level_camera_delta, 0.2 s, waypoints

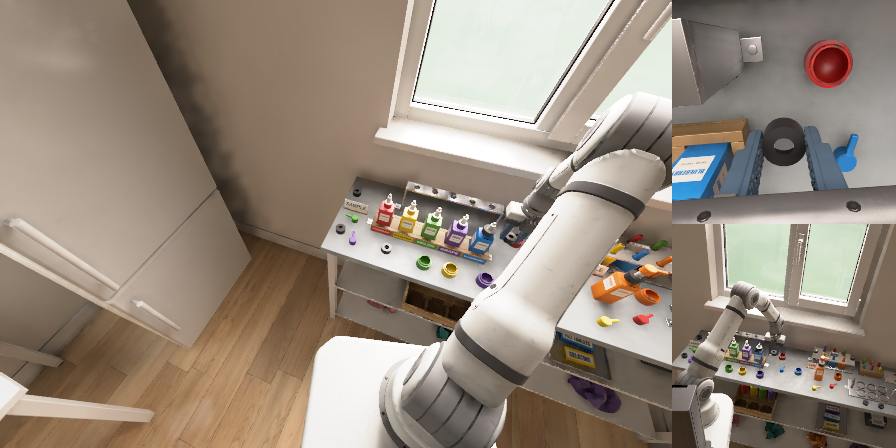R 541 673 477, 0 100 0, 93 0 -37, 32. Base. Camera 750, 0 79 62, 100 0 0

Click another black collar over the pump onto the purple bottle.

R469455523500500500468 B500500500
